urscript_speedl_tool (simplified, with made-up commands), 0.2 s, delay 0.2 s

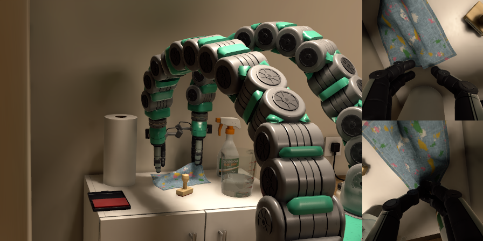R 77 420 1588, 0 100 1, -3 -1 100, 0, tips 0 -4 146, 12 5 148, -12 2 145. L -56 425 1522, 6 98 19, -3 19 -98, 28, tips 0 24 146, 12 -21 146, -12 -21 147. Camera 492, 1 17 99, 100 -5 0

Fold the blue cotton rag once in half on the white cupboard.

right: speedl(in_tool([0.000, 0.000, 0.000, 0.00, 0.00, 0.00]), a=5)
right: rq_move(255)
right: set_thumb([0.000, 0.000, 0.000])
right: set_index([0.000, 0.000, 0.000])
right: set_middle([0.000, 0.000, 0.000])
left: speedl(in_tool([-0.020, -0.022, 0.002, -0.34, -0.11, -0.15]), a=5)
left: rq_move(201)
left: set_thumb([0.000, 0.000, 0.000])
left: set_index([0.000, 0.000, 0.000])
left: set_middle([0.000, 0.000, 0.000])
